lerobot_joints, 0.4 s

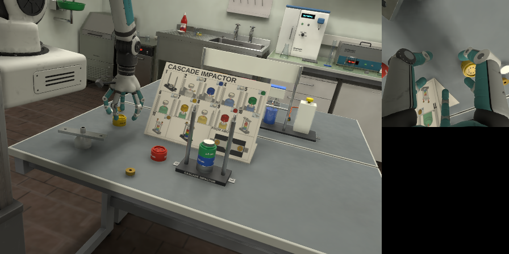R joints -9 48 107 0 25 1, 548 75 83, 0 0 -100, 99 14 0, 91, tips 0 -54 146, 51 -16 146, 32 43 146, -32 44 146, -51 -17 146. Torso joints 812. Base. Camera -356 -601 522, 85 37 -38, 45 -88 14
{"j1.pos": -8.7, "j2.pos": 47.9, "j3.pos": 107.3, "j4.pos": -0.2, "j5.pos": 24.9, "j6.pos": 1.1, "grip.pos": 58, "thumb_x.pos": 0.0, "thumb_y.pos": -53.5, "thumb_z.pos": 146.4, "index_x.pos": 50.9, "index_y.pos": -16.4, "index_z.pos": 146.0, "middle_x.pos": 31.5, "middle_y.pos": 43.0, "middle_z.pos": 146.2, "ring_x.pos": -31.8, "ring_y.pos": 43.8, "ring_z.pos": 146.4, "little_x.pos": -50.9, "little_y.pos": -16.5, "little_z.pos": 146.0, "t1.pos": 812.1, "forward.pos": 0.0, "left.pos": 0.0, "turn_left.pos": 0.0}

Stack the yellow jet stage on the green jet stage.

{"j1.pos": -13.6, "j2.pos": 55.0, "j3.pos": 94.2, "j4.pos": -0.2, "j5.pos": 31.0, "j6.pos": 5.5, "grip.pos": 58, "thumb_x.pos": 0.0, "thumb_y.pos": -53.7, "thumb_z.pos": 146.4, "index_x.pos": 50.8, "index_y.pos": -16.3, "index_z.pos": 146.0, "middle_x.pos": 31.9, "middle_y.pos": 43.5, "middle_z.pos": 146.2, "ring_x.pos": -31.6, "ring_y.pos": 43.7, "ring_z.pos": 146.4, "little_x.pos": -51.2, "little_y.pos": -16.6, "little_z.pos": 146.1, "t1.pos": 812.1, "forward.pos": 0.0, "left.pos": 0.0, "turn_left.pos": 0.0}
